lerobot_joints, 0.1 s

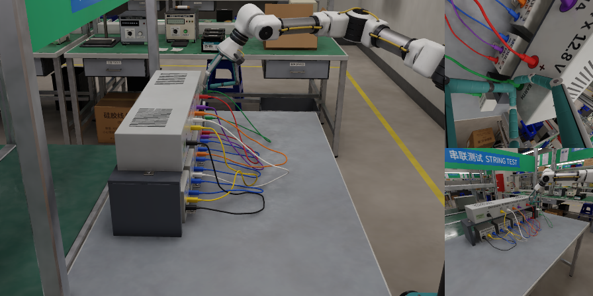R joints 123 56 -109 86 84 -62 33, 817 -432 979, 56 -1 -83, 83 -2 56, 16, tips 0 -16 168, 8 -10 193, -11 -9 195. Torso joints 221. Base. Camera 682 1183 1460, 4 -92 -40, -100 -4 0
{"j1.pos": 122.5, "j2.pos": 56.1, "j3.pos": -109.3, "j4.pos": 85.9, "j5.pos": 84.4, "j6.pos": -61.7, "j7.pos": 33.5, "grip.pos": 9, "thumb_x.pos": 0.0, "thumb_y.pos": -16.4, "thumb_z.pos": 167.6, "index_x.pos": 8.3, "index_y.pos": -10.2, "index_z.pos": 192.8, "middle_x.pos": -10.5, "middle_y.pos": -9.5, "middle_z.pos": 194.5, "t1.pos": 221.2, "forward.pos": 0.0, "left.pos": 0.0, "turn_left.pos": 0.0}

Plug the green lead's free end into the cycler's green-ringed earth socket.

{"j1.pos": 122.2, "j2.pos": 55.3, "j3.pos": -109.2, "j4.pos": 84.7, "j5.pos": 84.4, "j6.pos": -61.0, "j7.pos": 33.2, "grip.pos": 9, "thumb_x.pos": 0.0, "thumb_y.pos": -16.2, "thumb_z.pos": 167.8, "index_x.pos": -12.6, "index_y.pos": -4.1, "index_z.pos": 187.3, "middle_x.pos": 12.3, "middle_y.pos": -4.4, "middle_z.pos": 188.1, "t1.pos": 221.1, "forward.pos": 0.0, "left.pos": 0.0, "turn_left.pos": 0.0}
